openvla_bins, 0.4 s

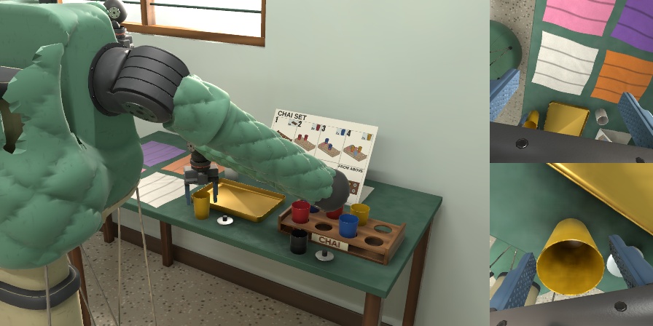R -147 126 1714, -1 92 39, 97 -8 21, 80. L -455 -337 1836, 0 92 39, 51 -33 79, 110. Base. Camera 1626, 1 -92 -39

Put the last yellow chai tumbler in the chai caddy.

128 128 128 127 127 127 175 128 128 128 128 128 128 255 128 128 128
